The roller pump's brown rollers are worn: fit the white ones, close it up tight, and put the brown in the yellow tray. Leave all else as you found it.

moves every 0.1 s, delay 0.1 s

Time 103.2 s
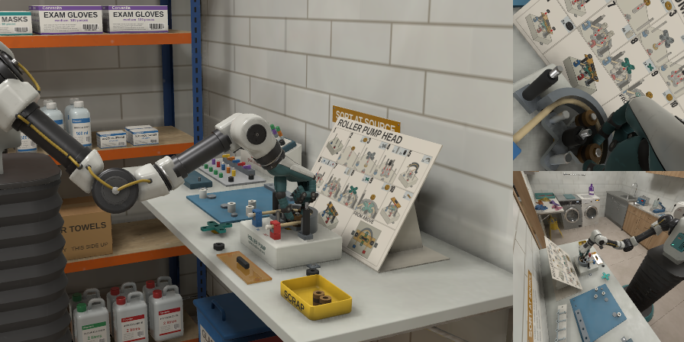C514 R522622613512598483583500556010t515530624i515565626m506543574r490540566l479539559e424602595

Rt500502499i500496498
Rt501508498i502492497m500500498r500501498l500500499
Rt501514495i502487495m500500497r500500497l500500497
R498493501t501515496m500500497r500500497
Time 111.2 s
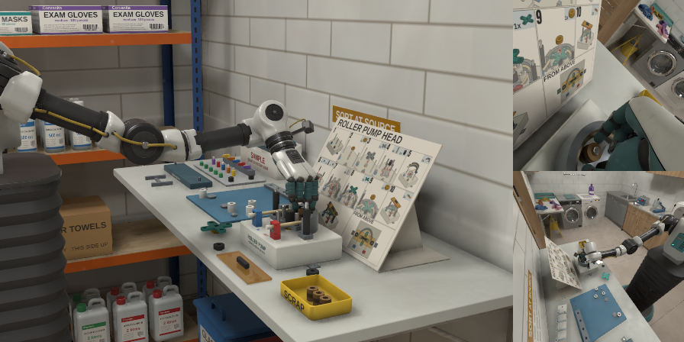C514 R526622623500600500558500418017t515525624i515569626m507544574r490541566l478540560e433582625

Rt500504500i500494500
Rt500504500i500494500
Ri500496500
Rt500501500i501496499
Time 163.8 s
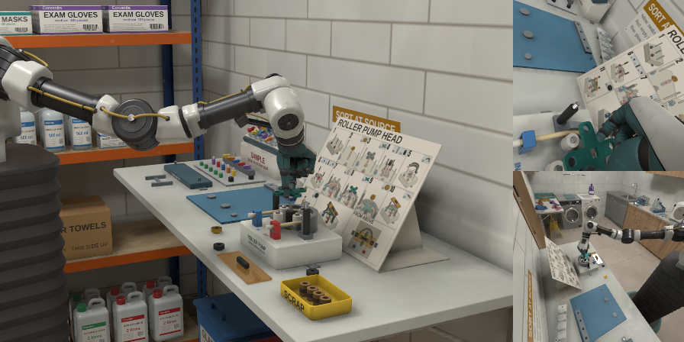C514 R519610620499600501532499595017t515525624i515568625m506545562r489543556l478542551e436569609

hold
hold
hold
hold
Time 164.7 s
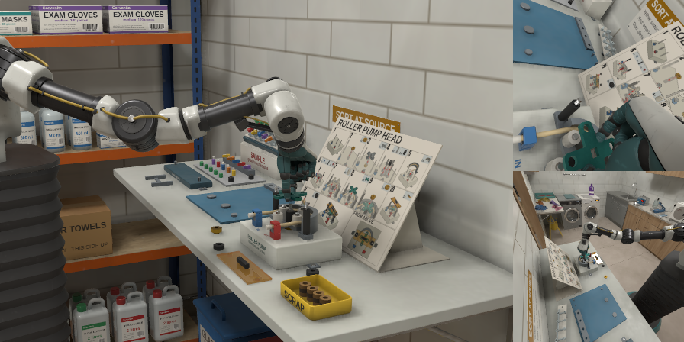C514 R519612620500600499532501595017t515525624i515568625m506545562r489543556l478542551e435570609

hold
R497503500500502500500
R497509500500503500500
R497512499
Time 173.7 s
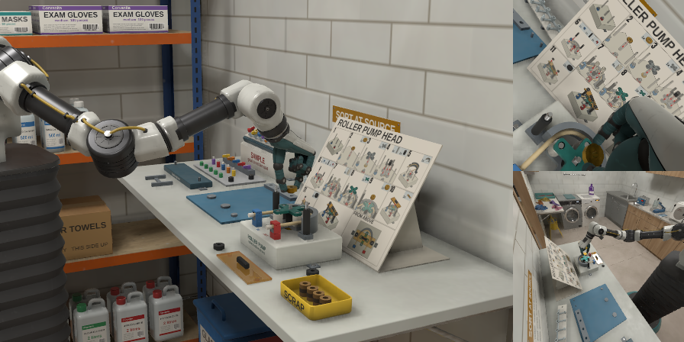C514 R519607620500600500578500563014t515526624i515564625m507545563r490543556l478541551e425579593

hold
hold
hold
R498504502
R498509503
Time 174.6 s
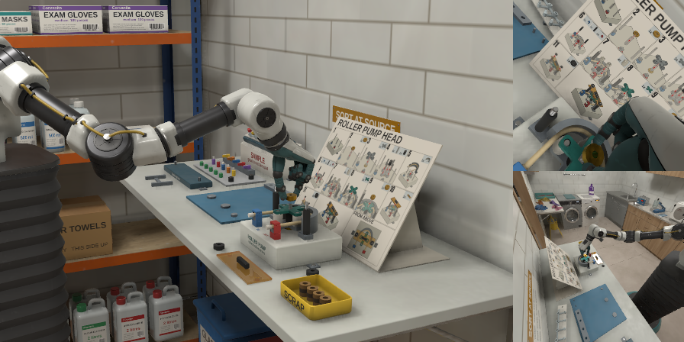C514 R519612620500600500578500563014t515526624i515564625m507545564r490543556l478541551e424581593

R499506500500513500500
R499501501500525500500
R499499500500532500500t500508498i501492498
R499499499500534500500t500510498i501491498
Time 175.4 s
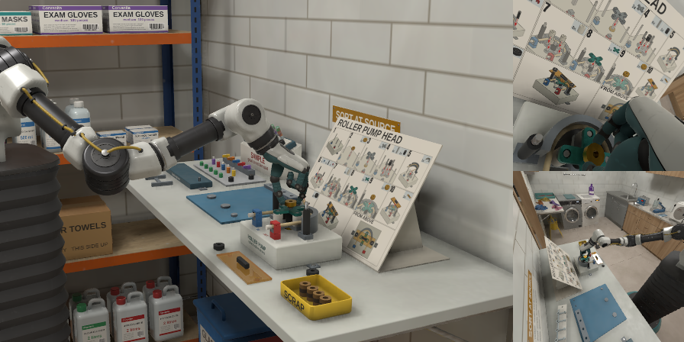C514 R519616620500600500600500503013t515527624i515565625m507545563r490543556l478541551e420591598

R498499499499520500500t500512497i501488497
Rt500513496i502486496
R498498499t501515496i503484495
R498498499500500500500t501516496
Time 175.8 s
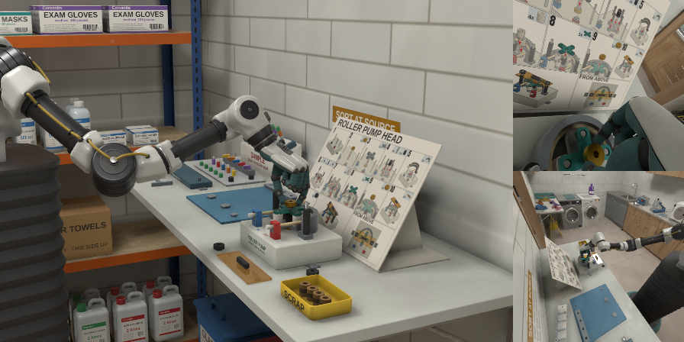C514 R519616620500600500596500473012t515528624i515564625m507545563r490543556l478541551e422594606

hold
hold
R498498500500500500500
hold
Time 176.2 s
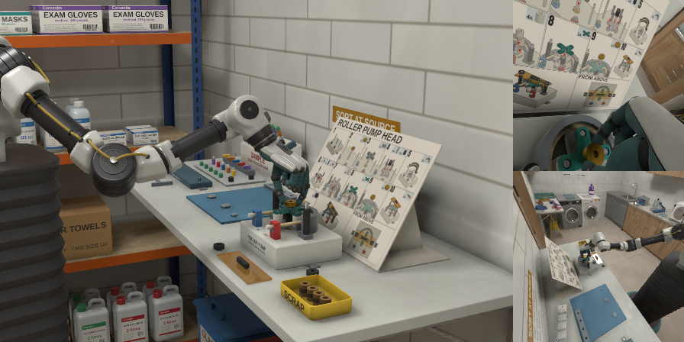C514 R519616620500600500596500472011t516528624i516564625m507545563r490543556l478541551e422594607

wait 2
Rt500513496i501487496
Rt500505499i500494499
Rt500499500i500501500
R498498499t500497500i501503500
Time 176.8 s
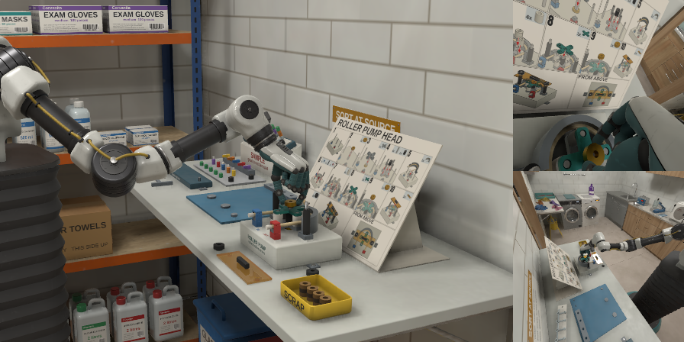C514 R519616620500600500596500472012t516528624i516564625m507545563r490543556l478541551e422594607

R498498499500499500500t500496500i501504500
R498498500t500495500i500506500m500499504r500499504l500499503
Rt499496500i499505500m500498507
Rm499499508r500497504l501498504
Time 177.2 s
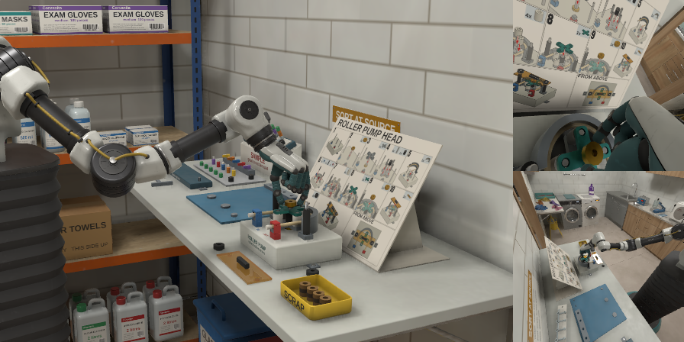C514 R519616620500600500596500472019t516523624i516569625m507544564r490543557l478541552e421594606

R498498500m499500506r500499505l501499504
R488498496m500501504r500499505
R475498491m500500502r500500504l500500503
R470498496m500500502
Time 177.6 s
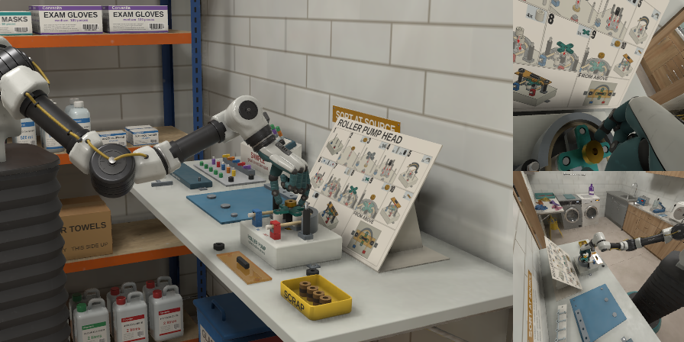C514 R518616619500600500596500473022t515521624i516573625m506543572r490540563l479539557e420594604

R472498508l500500502
R484498526i500492499r500500501
R499498540i501492499
R514498528i501496500
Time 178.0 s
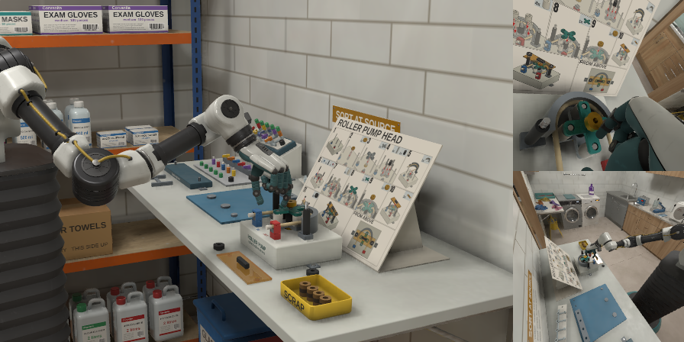C514 R508616621501600500596499472022t515521624i514573625m506543574r490540566l478539559e415595596

R522499501i500500501
R519499481
R510499476i500502500
R496498476
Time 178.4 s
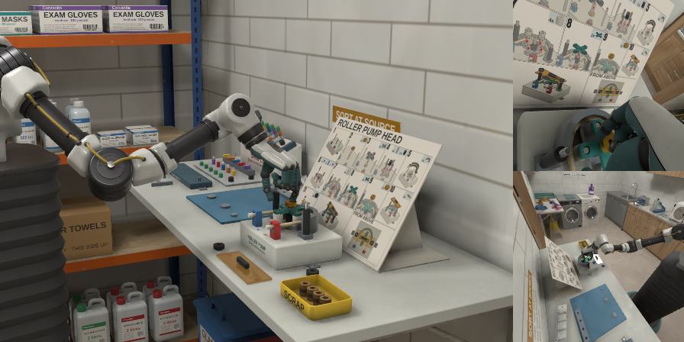C514 R515616625500600500596500473021t515521624i515570626m506543574r490540566l478539559e420597606

R485498477
R477498491i498494499
R475498508i499491499
R485498526
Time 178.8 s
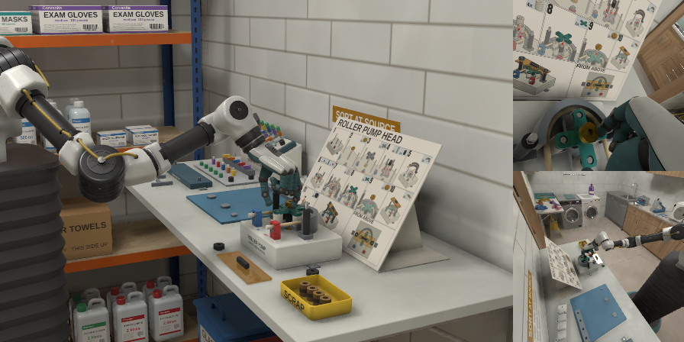C514 R512616617500600500596500473024t515521624i514576626m506543574r490540566l478539559e416593594

R500499539i501495499
R514499526i501499500
R522499500i500501500
R518499479
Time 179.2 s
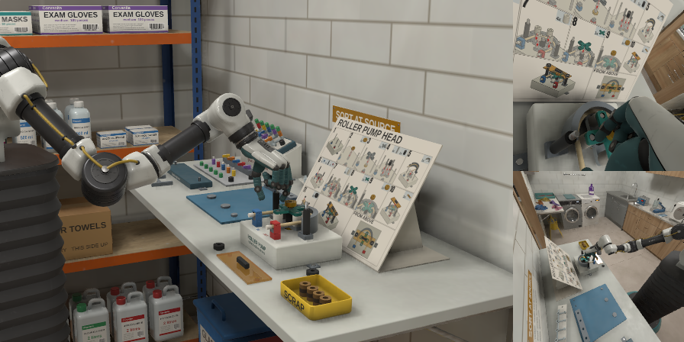C514 R510616629500600500596500473021t515521624i515571625m506543574r490540566l478539559e417599607

R508498475
R496498476i499502501
R485498478i498499500
R477498491i499494500
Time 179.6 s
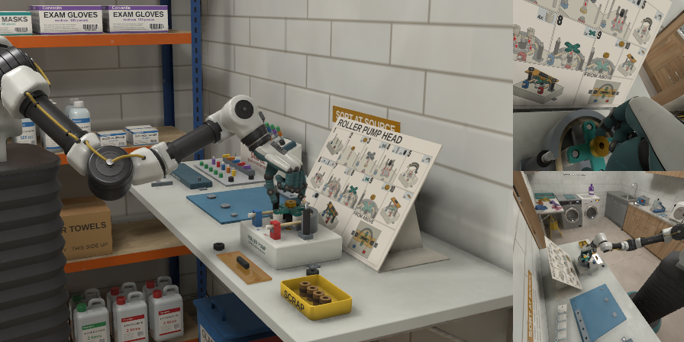C514 R516616621500600500596500473025t515521624i515578626m506543574r490540566l478539559e419595602

R475498507i500492499
R486498526i501494499
R499499539i501495499
R513499526i501498500
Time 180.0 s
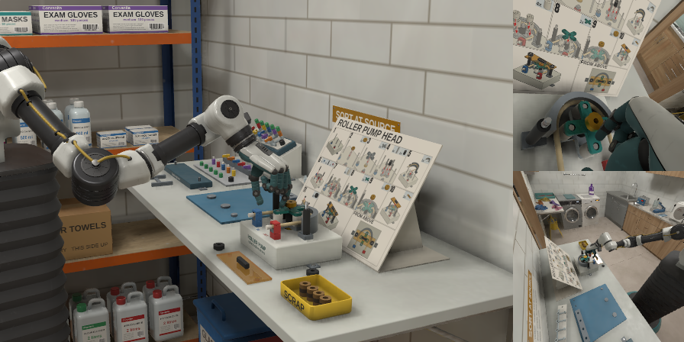C514 R508616621501600500596499472022t515521624i515572625m506543574r490540566l478539559e415596596

R521499499i500501500
R518499480
R509498476
R496498476i499503501
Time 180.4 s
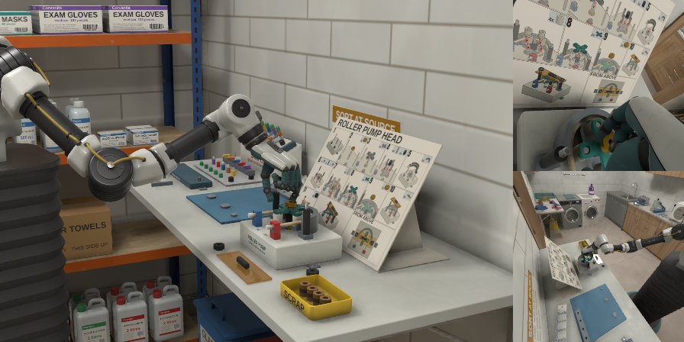C514 R514616626500600500596500473021t515521624i515571625m506543574r490540566l478539559e419597606

R486498477
R477499490i498494500
R474498507i499492499
R485498526i500493499
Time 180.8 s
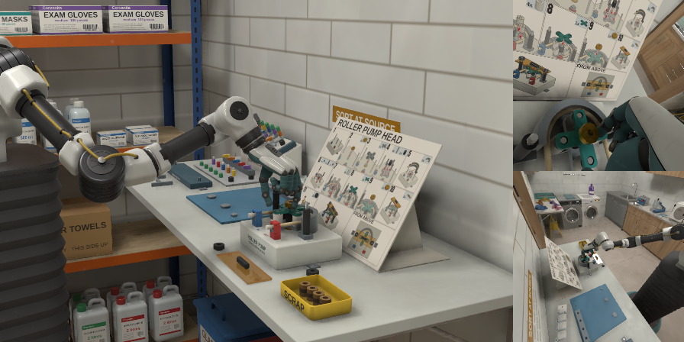C514 R512616617500600500596500473024t515521624i514576626m506543574r490540566l478539559e416593594

R500499539
R514499526i501499500
R521499500i501501500
R518499480
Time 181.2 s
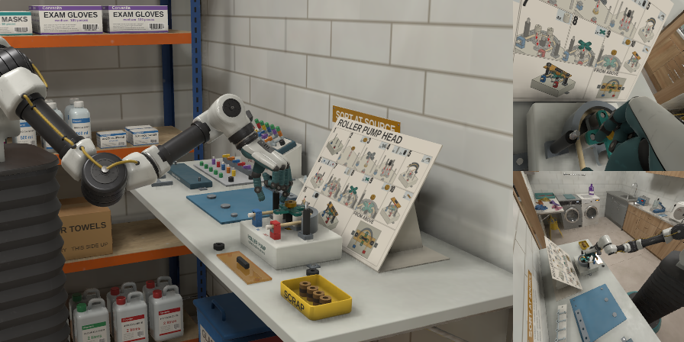C514 R510616629500600500596500473021t515521624i515571625m506543574r490540566l478539559e417599606

R509498476i500501500
R501497482
R497498489i498500500
R496498497i498496500
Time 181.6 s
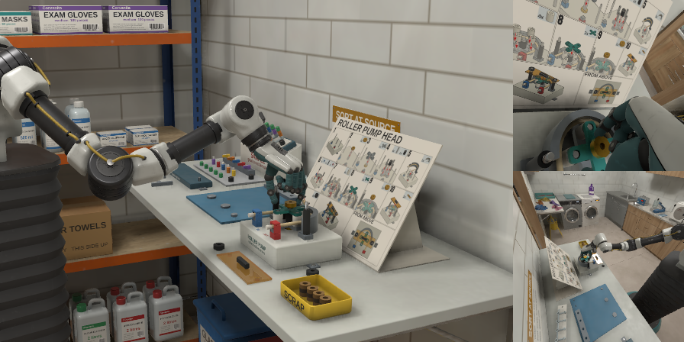C514 R516616622500600501596500473024t515521624i516576626m506543574r490540566l478539559e420595604

Ri498495500
Ri499493499
Ri500492499
R495498498i501491499
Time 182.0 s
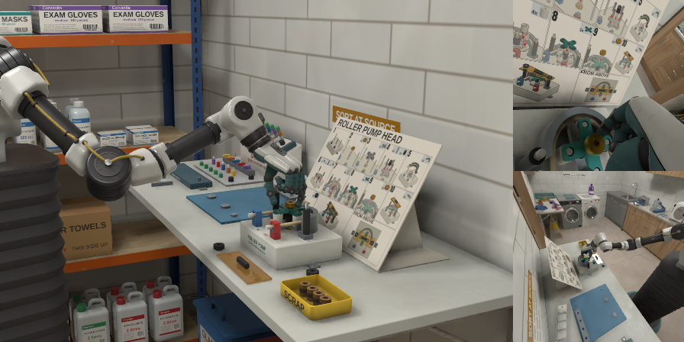C514 R516616620500600500596500473025t515521624i514577626m506543574r490540566l478539559e419595603

R488498492i501491499
R481497491i501490498
R475498501i501488498
R478498517
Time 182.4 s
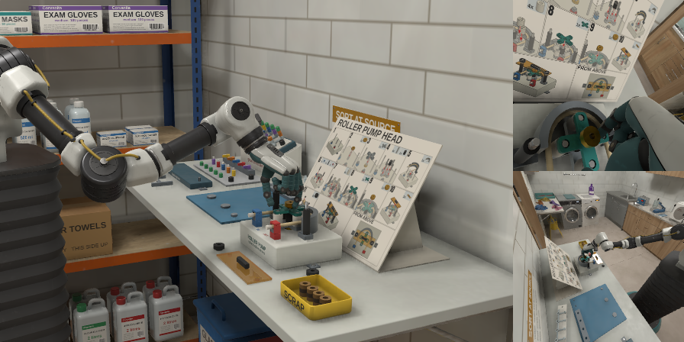C514 R513616618500600500596500472024t515521624i514576626m506543574r490540566l478539559e417594596

R491498534i502491499
R506498534i500500501
R518499512i500505501
R521500488i499506501
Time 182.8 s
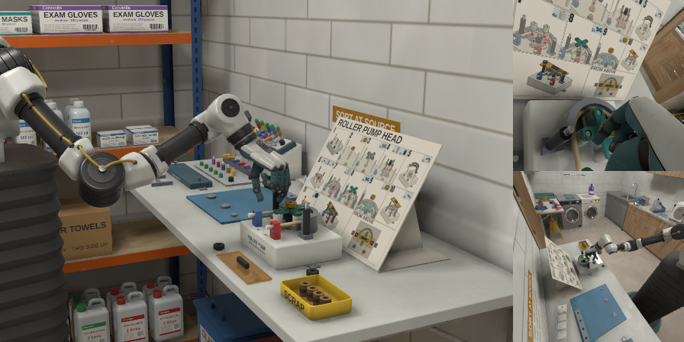C514 R509616628500600500596500473019t515521624i516566624m506543574r490540566l478539559e417599605

R514499477
R502498477i500502500
R490498476
R481498482i498497499
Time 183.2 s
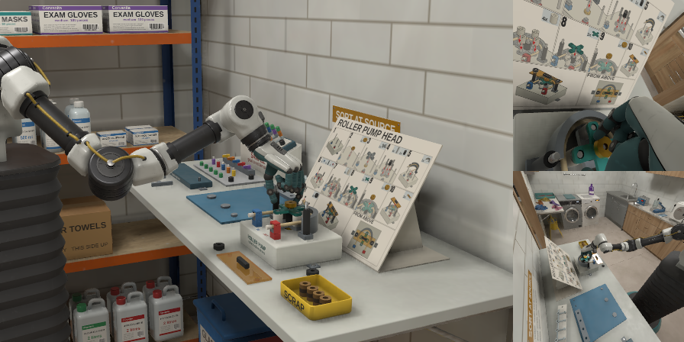C514 R516616623500600501596500474024t515521624i517576626m506543574r490540566l478539559e419595604

R475498498i499492499
R478498517i500491499
R491498535
R506499536i500497500
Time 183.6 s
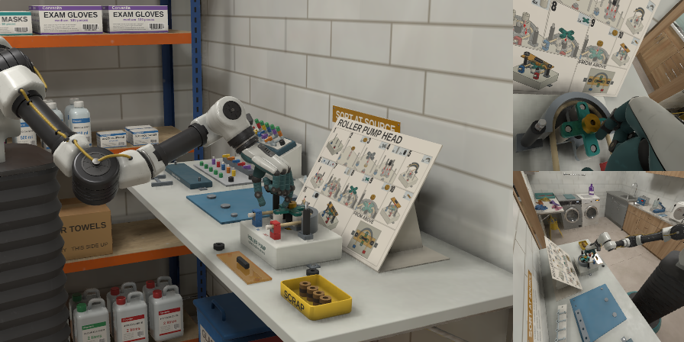C514 R508616619501600500596500472022t515521624i514572625m506543574r490540566l478539559e415595594

R519499513i500500501
R521499488i500501500
R514498477500500500500i500501500
R502498477i500502500
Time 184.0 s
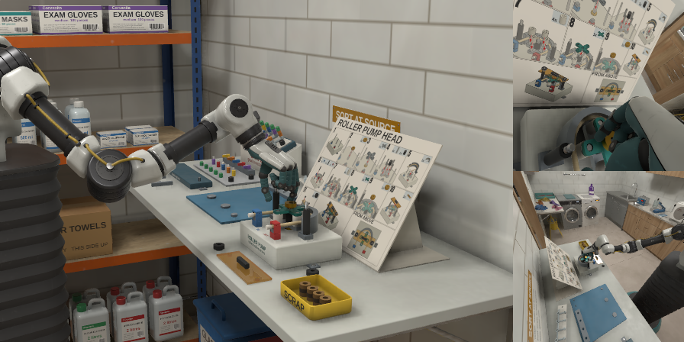C514 R514616626500600500596500473021t515521624i515571625m506543574r490540566l478539559e419597607

R490498476
R481499482
R475498498i499492499
R478498517i500491499
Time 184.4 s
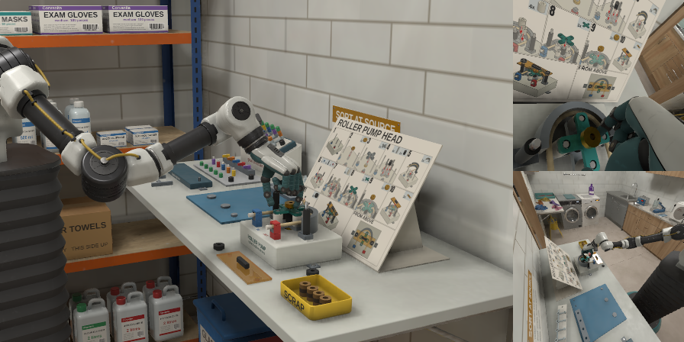C514 R513616618500600500596500473026t515521624i515579626m506543574r490540566l478539559e417594596

R492498535
R506499536i500496500
R518499514i500500501
R521499488i500501500
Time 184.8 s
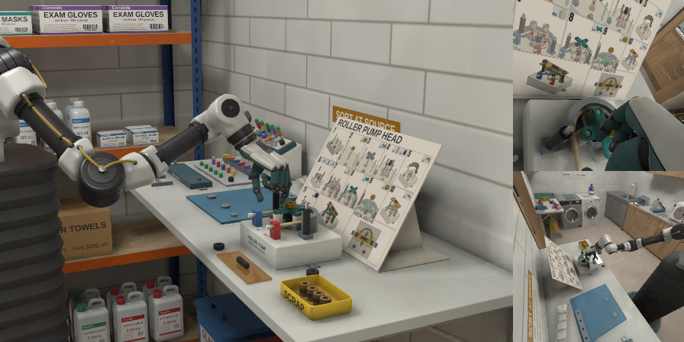C514 R509616628500600500596500473021t515521624i515571625m506543574r490540566l478539559e417599605

R514498476i500502500
R502498476
R490498476
R481498483
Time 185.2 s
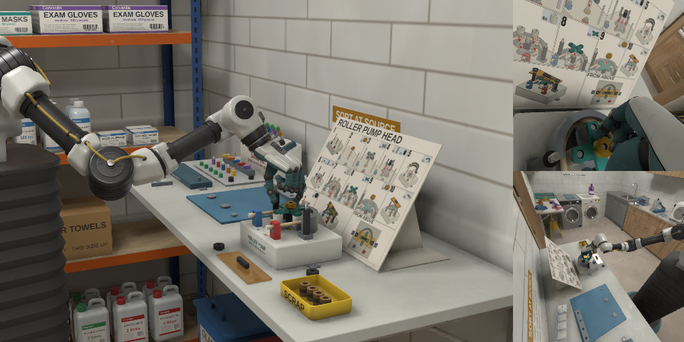C514 R516616623500600501596500474024t515521624i516576626m506543574r490540566l478539559e419595604

R475498499i499492499
R478497518i500492499
R492498535
R507499535i501497500
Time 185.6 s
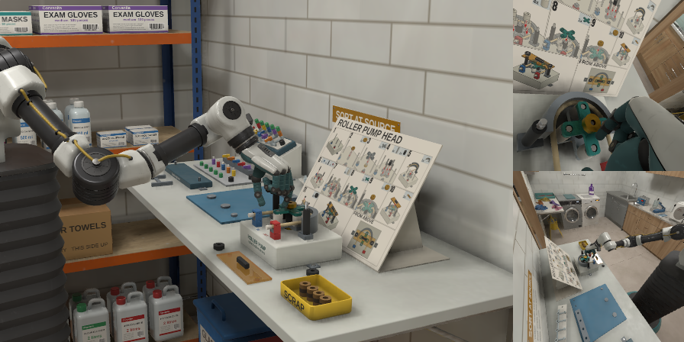C514 R508616620500600500596500473022t515521624i514572625m506543574r490540566l478539559e415595595

R518500512i501500500
R520499488i500501500
R514498476
R505497479
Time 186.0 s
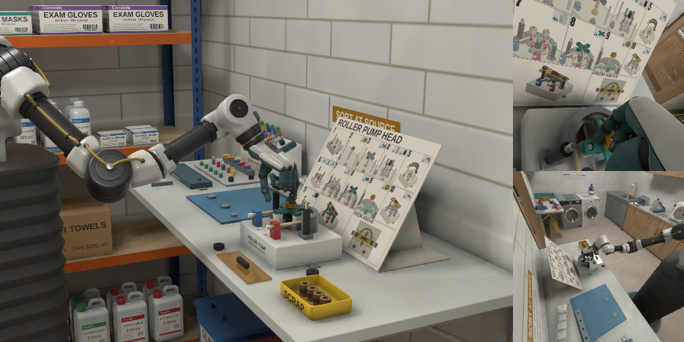C514 R514616626499600500596501473021t515521624i515571625m506543574r490540566l478539559e419597607

R500498485i498503501
R497498494
Ri499496500
Ri500494499
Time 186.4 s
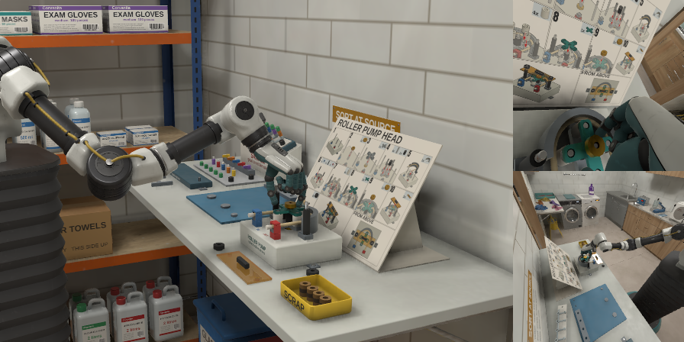C514 R516616621500600500596500473024t515521624i515577626m506543574r490540566l478539559e419595603

Ri500493499
Ri500492499
R492498495i500492499
R485498489i501491499
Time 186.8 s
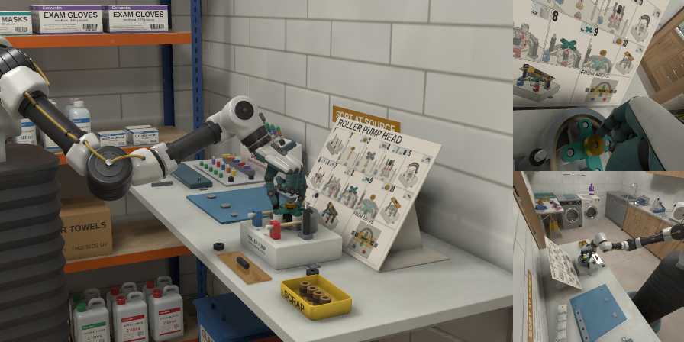C514 R516616621500600500596500473024t515521624i514577626m506543574r490540566l478539559e419595603

R478498494i501490498
R475498507i501489498
R483498524i501490498
R497498538i501493499
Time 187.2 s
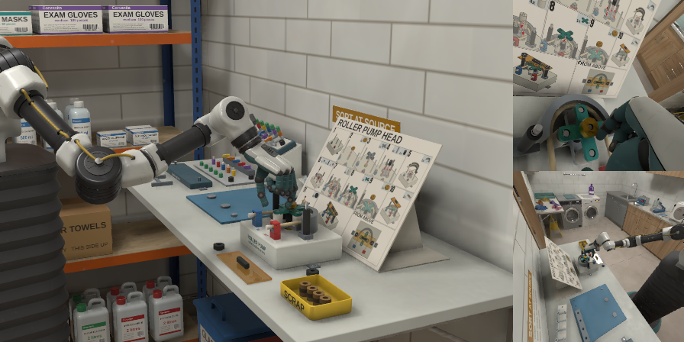C514 R509616618500600500596500472022t515521624i514572625m506543574r490540566l478539559e415594594

R511499528i500503501
R520500503i500505501
R518499481i500505501
R510498476
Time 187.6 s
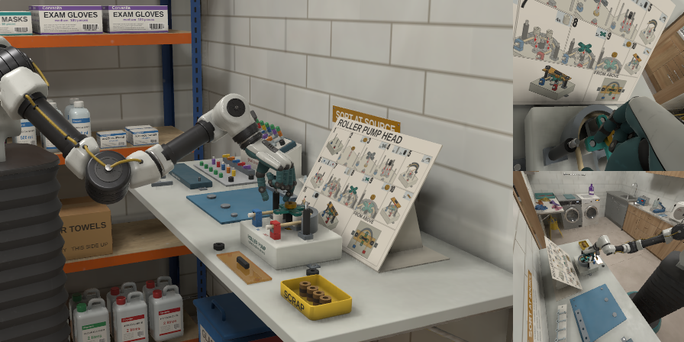C514 R513616628500600500596500473021t515521624i515570625m506543574r490540566l478539559e419598607

R498497477
R487498476i498503500
R478498488
R474498505i499492499
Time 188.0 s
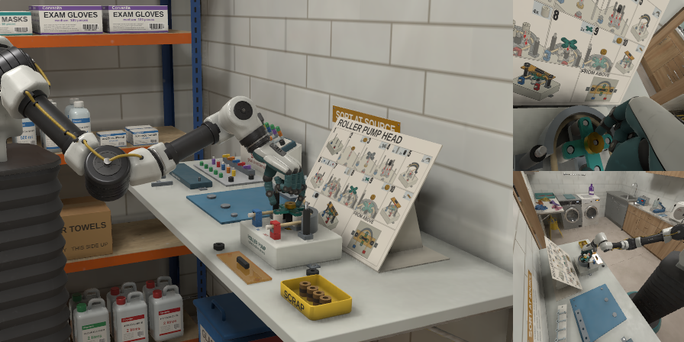C514 R515616619500600500596500473026t515521624i516580626m506543574r490540566l478539559e418594598

R483497525i500493500
R497498539i500494500
R512499529i500497500
R521500502i500501500
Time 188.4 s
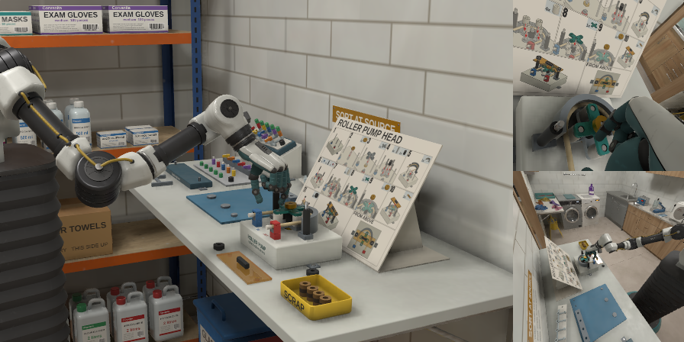C514 R508616625500600500596500473022t515521624i515571625m506543574r490540566l478539559e416598602

R519499481
R510498476
R506498480500490499500
R507500485499475500500i498503500
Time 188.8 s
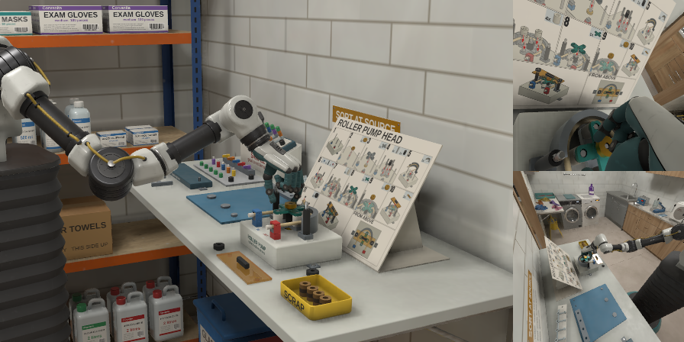C514 R516616624500600501596501474021t515521624i517570625m506543574r490540566l478539559e420596605

R505500492499466500500
R502499498500463499500i500499500
R499498502500473499500
hold
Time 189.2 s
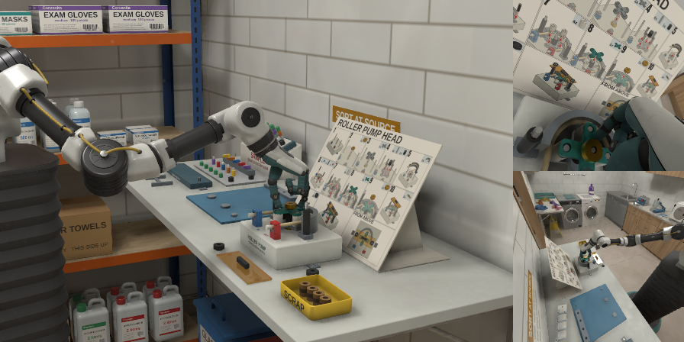C514 R518617619499600500599501515023t515521624i515573625m506543574r490540566l478539559e419589595

hold
hold
R498498500500484500500
R498498499500468500500
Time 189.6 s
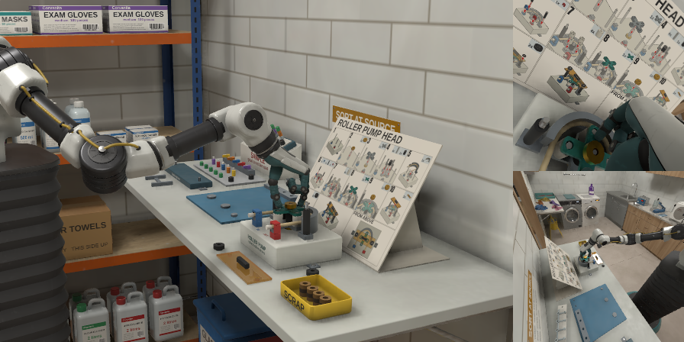C514 R519617620500600500597500526022t515521624i515573625m506543574r490540566l478539559e419588593

R499497499501461500500
R499497501501463500500
R499498503501477500500
R498498502500491499500
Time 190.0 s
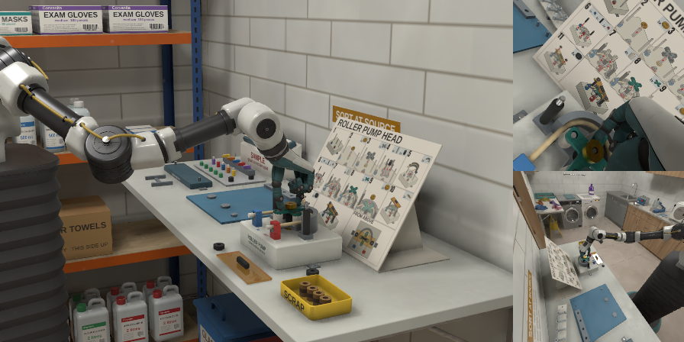C514 R519617619500600500573500568022t515521624i515573625m506543574r490540566l478539559e424582594

hold
R497497499500500500500
hold
hold
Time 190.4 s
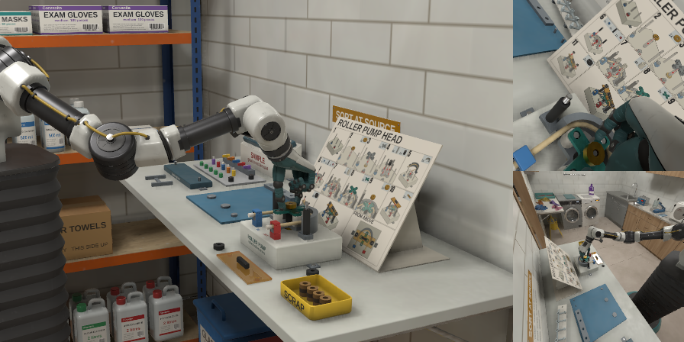C514 R518617620500600500567500574022t515521624i515573625m506543574r490540566l478539559e425581595

R499499501
hold
Rt500505500i500495500
hold
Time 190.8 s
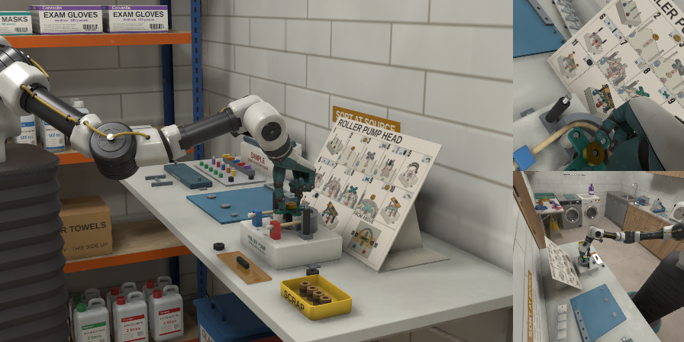C514 R519617620500600500567500574022t515521624i515573625m506543574r490540566l478539559e425581596

Ri500495500
Rt500504500i500495500
Ri500495500
Rt500504500i500499500
